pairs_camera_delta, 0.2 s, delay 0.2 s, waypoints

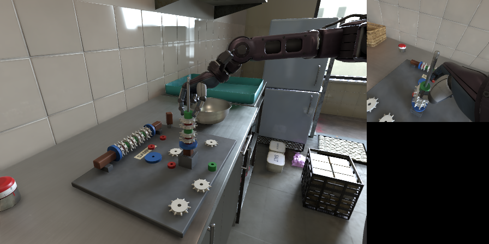R 16 -26 543, -20 98 -1, -89 -18 42, 11, tips 14 24 104, 13 57 105, 6 37 53, -8 36 47, -18 35 43. Base. Camera 372, -1 -92 -40

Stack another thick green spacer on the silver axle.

position x=+14 y=-14 z=+19 rotation rx=+0.0 ry=+0.3 rz=+0.1 grip=+20 thumb thumb_x=-1 thumb_y=-13 thumb_z=+0 index index_x=+0 index_y=+13 index_z=+0 middle middle_x=+0 middle_y=+0 middle_z=+5 ring ring_x=+0 ring_y=-1 ring_z=+3 little little_x=+1 little_y=-2 little_z=+3 | base forward=+0 left=+1 turn_left=+0.0
